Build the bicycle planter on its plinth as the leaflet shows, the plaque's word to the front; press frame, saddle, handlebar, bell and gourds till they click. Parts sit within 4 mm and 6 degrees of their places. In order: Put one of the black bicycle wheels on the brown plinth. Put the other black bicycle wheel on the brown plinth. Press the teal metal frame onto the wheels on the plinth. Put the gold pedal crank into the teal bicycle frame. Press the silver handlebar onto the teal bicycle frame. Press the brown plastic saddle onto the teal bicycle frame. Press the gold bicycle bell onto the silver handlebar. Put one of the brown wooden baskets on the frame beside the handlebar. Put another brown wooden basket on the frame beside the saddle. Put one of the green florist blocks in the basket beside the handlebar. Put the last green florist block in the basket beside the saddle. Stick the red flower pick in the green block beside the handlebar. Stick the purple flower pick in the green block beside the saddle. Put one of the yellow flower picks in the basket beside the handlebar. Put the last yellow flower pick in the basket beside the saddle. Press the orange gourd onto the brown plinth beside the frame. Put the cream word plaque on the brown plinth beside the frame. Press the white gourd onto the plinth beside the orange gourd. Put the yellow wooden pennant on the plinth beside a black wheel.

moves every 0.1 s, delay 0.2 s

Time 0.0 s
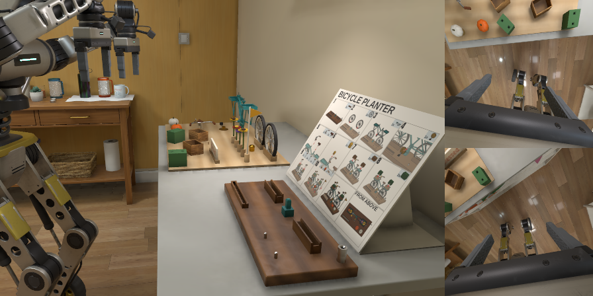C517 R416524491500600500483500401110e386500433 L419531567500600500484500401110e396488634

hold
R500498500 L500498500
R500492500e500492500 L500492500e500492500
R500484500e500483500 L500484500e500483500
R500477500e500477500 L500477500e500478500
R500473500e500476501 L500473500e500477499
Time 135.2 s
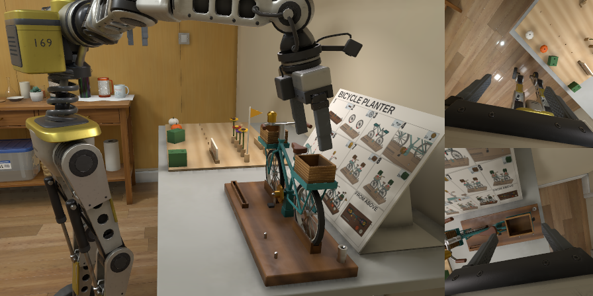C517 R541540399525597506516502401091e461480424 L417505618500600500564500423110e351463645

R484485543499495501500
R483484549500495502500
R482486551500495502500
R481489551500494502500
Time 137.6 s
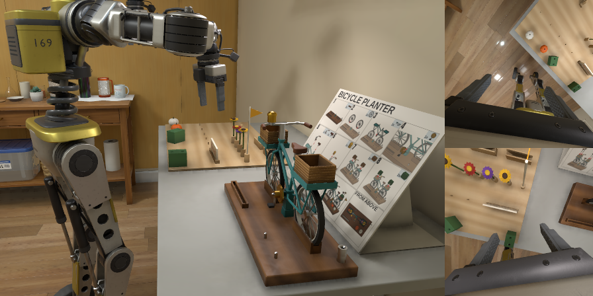C517 R493549518508600506558500418086e483498443 L417505618500600500564500423110e351463644

R474515547499495501500
R474514547499495501500
R473514547499494502500
R473514546499494502500
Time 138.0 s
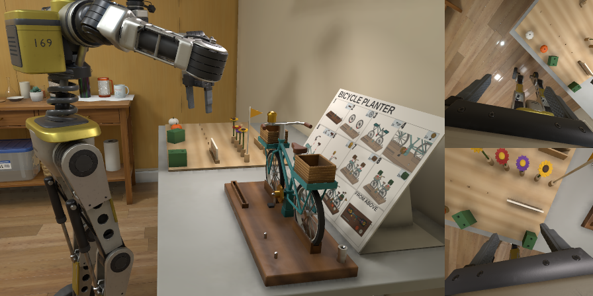C517 R482555539505600504564500423086e492512466 L417505618500600500564500423110e351463645

R473514546499494501500
R473514546499494501500
R473514546499494501500
R473514545499495501500
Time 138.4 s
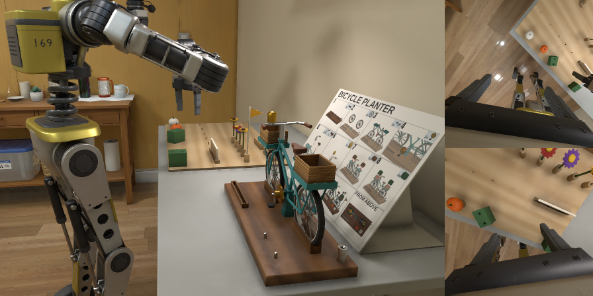C517 R472561556503600502570500428086e492521491 L417505618500600500564500423110e351463644

R476512541499495501500
R481510533500496501500e487500533
R489505518
hold
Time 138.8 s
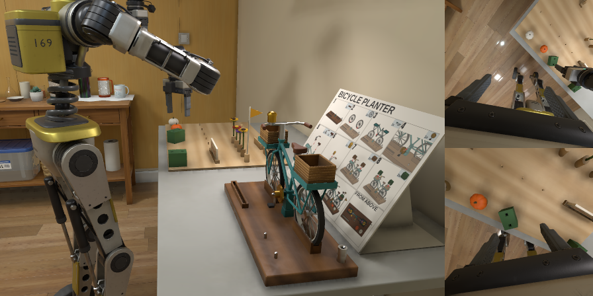C517 R460567578501600500576499435086e486525512 L417505618500600500564500423110e351463644

hold
hold
R501514500500499501480
R501528500
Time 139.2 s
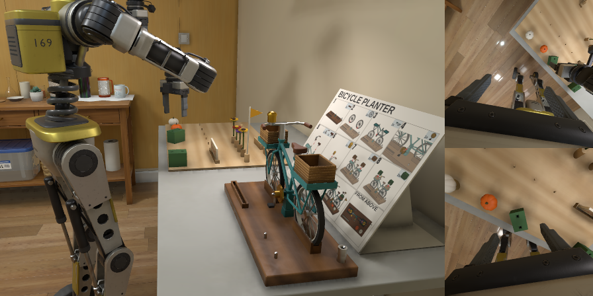C517 R457569582501600500577500436086e484524517 L417505618500600500564500423110e351463645

R501535499
R500533499
R500526500
R500518500
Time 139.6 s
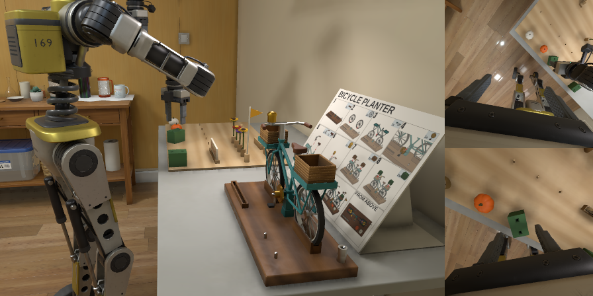C517 R458578582500600500578500437066e483528515 L417505618500600500564500423110e351463645

R500509500
R500503500
hold
R500500500500500500460
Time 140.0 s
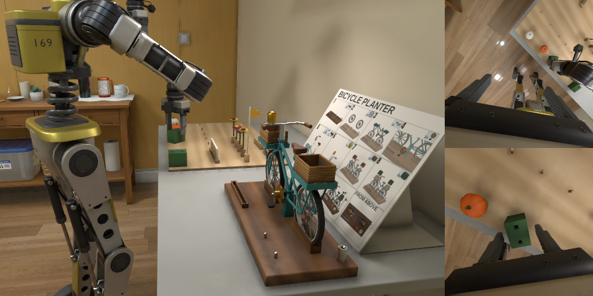C517 R458586582500600500578500437066e481531514 L417505618500600500564500423110e351463645

R500500500500500500460
R500500500500500500460
R500500500500500500490
R500498500500500500490
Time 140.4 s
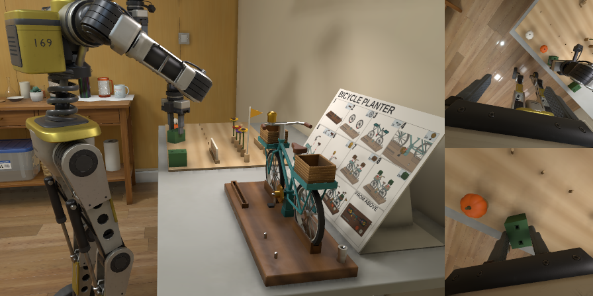C517 R458587582500600500578500437041e481531514 L417505618500600500564500423110e351463645

R500489500500500500490
R500482500
R500486500
hold
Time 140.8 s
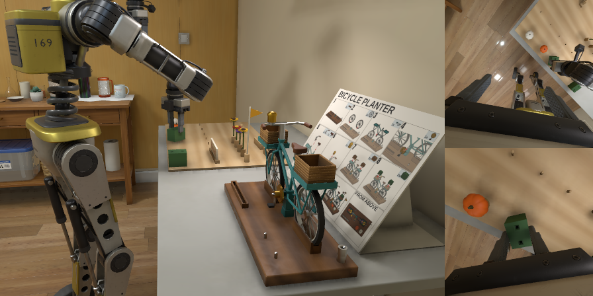C517 R458585582500600500578500437041e481531514 L417505618500600500564500423110e351463645

hold
hold
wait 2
R508495488500497500500
R516489474500495500500
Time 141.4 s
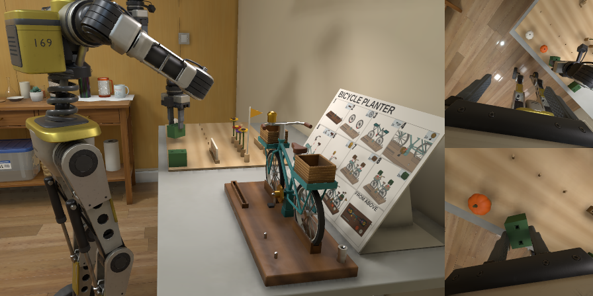C517 R458581582500600500578500437041e482529514 L417505618500600500564500423110e351463645

R523484463500493500500
R526483458500492500500
R528482457500492500500e519481454
R528482456499492500500
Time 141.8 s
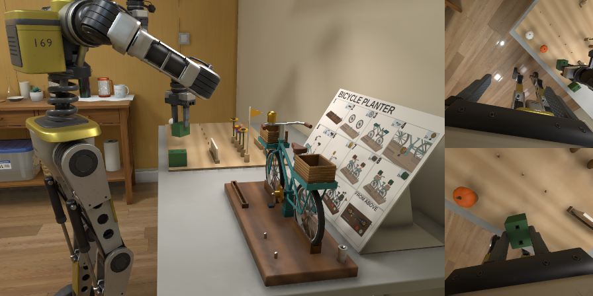C517 R465576571500600501583500444041e487527505 L417505618500600500564500423110e351463645

R528481456499491500500
R528481456499491500500
R528481456499491500500
R528482456500492500500
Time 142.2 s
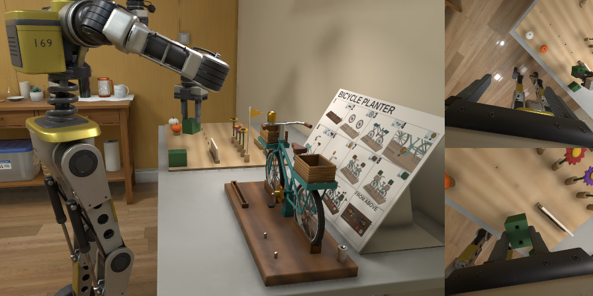C517 R476568552500600501589500454041e493519484 L417505618500600500564500423110e351463644

R528482456500492500500
R527482456499491500500
R528481456499491500500
R528481456500492500500
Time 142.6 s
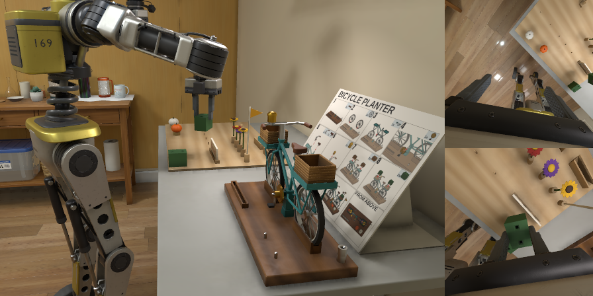C517 R488560532500600501594501466041e492509463 L417505618500600500564500423110e351463644

R528482456500492500500
R528482456499491500500
R528482456499491500500
R528482456500491500500
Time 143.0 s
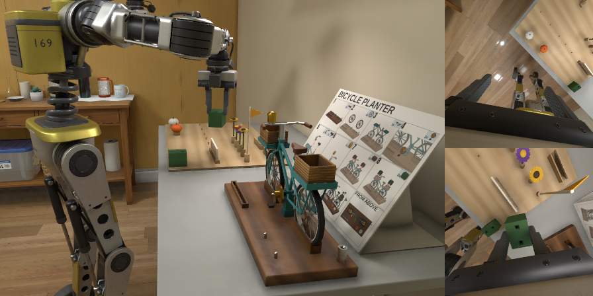C517 R499552513499600501598501478041e485497445 L417505618500600500564500423110e351463645

R528482456500491500500
R528481456500491500500
R528481456499492499500
R528482456499492499500
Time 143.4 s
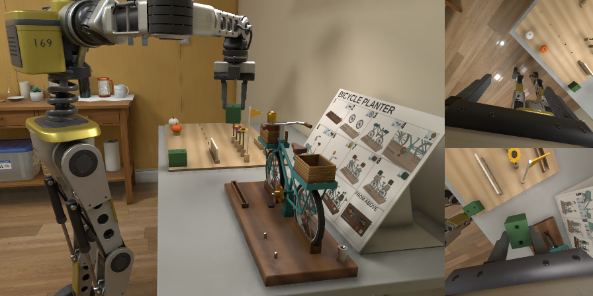C517 R511544494499600501600501491041e475487433 L417505618500600500564500423110e351463645

R528484456499491500500
R528487455500491500500
R528493456500491500500
R526498459499492500500e499502499
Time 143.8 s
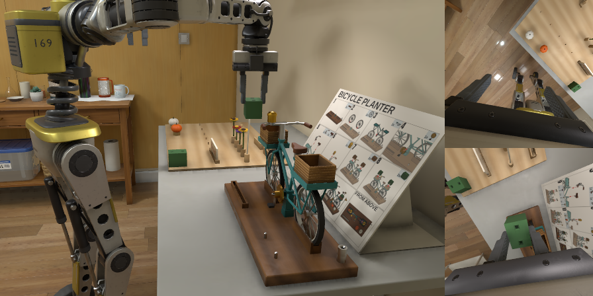C517 R523537475499600501600501504041e469482429 L417505618500600500564500423110e351463644

R520504468499493500500e501504500
R514508479499495499500
R507507489
hold
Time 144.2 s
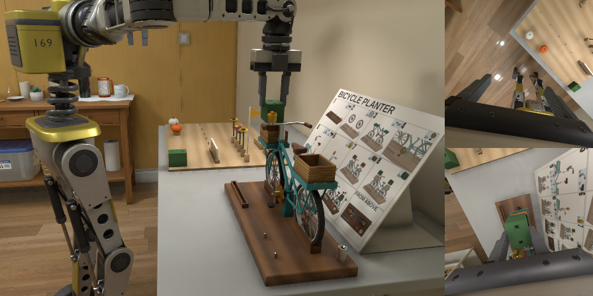C517 R532537460499600501599501514041e468482428 L417505618500600500564500423110e351463644

R500500500500500500500
hold
hold
R499502500
R498504501501500501500
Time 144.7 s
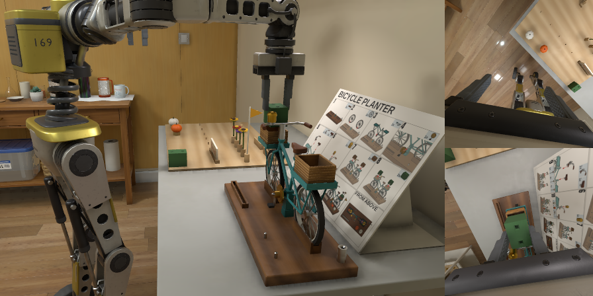C517 R533538458499600500599501516041e468482428 L417505618500600500564500423110e351463645

R498506501
R499506500
R500506500
R500506500
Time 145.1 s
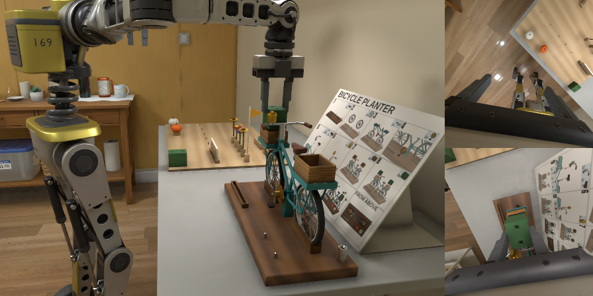C517 R533540458499600501599501516041e468482428 L417505618500600500564500423110e351463645

R500506500
R500506500
R500506500
R500506500
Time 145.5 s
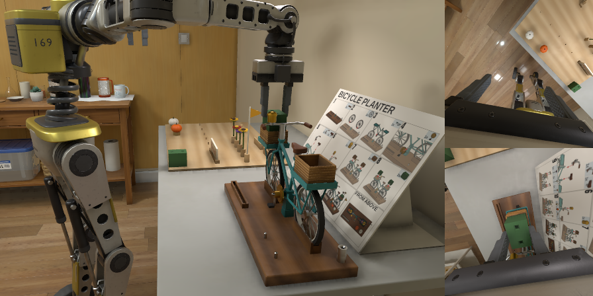C517 R533542458499600501599501516041e468482428 L417505618500600500564500423110e351463645

R500506500
R500505500
R500505500
R500506500
